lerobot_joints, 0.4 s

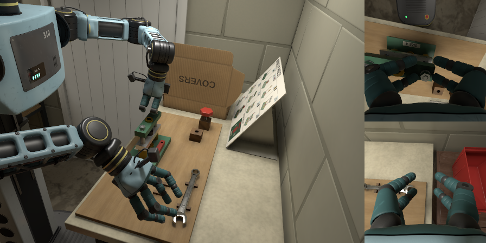R joints 91 74 -110 128 -153 59 -6, 530 -288 992, 76 -9 -65, -12 -99 0, 35, tips 19 -25 131, 19 26 131, -19 26 131, -19 -25 131. L joints 82 36 -85 105 -87 96 159, 407 100 992, -17 0 -99, 1 100 0, 25, tips 19 20 109, 19 -21 109, -19 -20 109, -19 21 109. Torso joints 740. Base. Camera 563 -669 1443, -4 85 -52, 99 9 7
{"right_j1.pos": 91.3, "right_j2.pos": 74.2, "right_j3.pos": -110.3, "right_j4.pos": 128.0, "right_j5.pos": -153.4, "right_j6.pos": 58.8, "right_j7.pos": -6.2, "right_grip.pos": 31, "right_thumb_x.pos": 18.5, "right_thumb_y.pos": -25.3, "right_thumb_z.pos": 131.0, "right_index_x.pos": 18.6, "right_index_y.pos": 25.6, "right_index_z.pos": 131.3, "right_middle_x.pos": -18.6, "right_middle_y.pos": 26.0, "right_middle_z.pos": 131.4, "right_ring_x.pos": -18.6, "right_ring_y.pos": -25.4, "right_ring_z.pos": 131.2, "left_j1.pos": 82.4, "left_j2.pos": 35.9, "left_j3.pos": -84.6, "left_j4.pos": 105.3, "left_j5.pos": -86.5, "left_j6.pos": 96.0, "left_j7.pos": 158.9, "left_grip.pos": 22, "left_thumb_x.pos": 18.6, "left_thumb_y.pos": 20.4, "left_thumb_z.pos": 109.2, "left_index_x.pos": 18.6, "left_index_y.pos": -20.5, "left_index_z.pos": 109.3, "left_middle_x.pos": -18.6, "left_middle_y.pos": -20.5, "left_middle_z.pos": 109.1, "left_ring_x.pos": -18.6, "left_ring_y.pos": 20.7, "left_ring_z.pos": 109.1, "t1.pos": 739.7, "forward.pos": 0.0, "left.pos": 0.0, "turn_left.pos": 0.0}

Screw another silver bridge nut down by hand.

{"right_j1.pos": 91.3, "right_j2.pos": 74.2, "right_j3.pos": -110.2, "right_j4.pos": 127.9, "right_j5.pos": -153.4, "right_j6.pos": 58.8, "right_j7.pos": -6.3, "right_grip.pos": 31, "right_thumb_x.pos": 18.5, "right_thumb_y.pos": -25.9, "right_thumb_z.pos": 131.5, "right_index_x.pos": 18.6, "right_index_y.pos": 26.8, "right_index_z.pos": 131.5, "right_middle_x.pos": -18.6, "right_middle_y.pos": 26.7, "right_middle_z.pos": 131.6, "right_ring_x.pos": -18.6, "right_ring_y.pos": -25.3, "right_ring_z.pos": 131.3, "left_j1.pos": 82.8, "left_j2.pos": 35.4, "left_j3.pos": -85.0, "left_j4.pos": 105.1, "left_j5.pos": -86.9, "left_j6.pos": 97.3, "left_j7.pos": 150.4, "left_grip.pos": 7, "left_thumb_x.pos": 18.6, "left_thumb_y.pos": 11.4, "left_thumb_z.pos": 109.2, "left_index_x.pos": 18.6, "left_index_y.pos": -12.0, "left_index_z.pos": 109.2, "left_middle_x.pos": -18.6, "left_middle_y.pos": -11.9, "left_middle_z.pos": 109.1, "left_ring_x.pos": -18.6, "left_ring_y.pos": 13.9, "left_ring_z.pos": 109.1, "t1.pos": 739.7, "forward.pos": 0.0, "left.pos": 0.0, "turn_left.pos": 0.0}
